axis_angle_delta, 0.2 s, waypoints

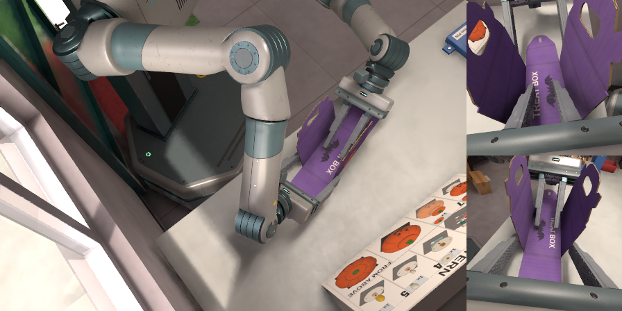R 613 -176 46, 11 81 -58, 99 -14 0, 100. L 627 -91 18, -11 -79 -60, -99 14 0, 36. Camera 810 -578 1200, -31 27 -91, 86 49 -15

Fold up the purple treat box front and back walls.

right position: 0.2 0.5 1.4; rotation: 0.44 0.03 -0.90 0.7; gripper: 9.0
left position: 0.0 0.0 -0.9; rotation: 1.00 0.03 0.00 1.1
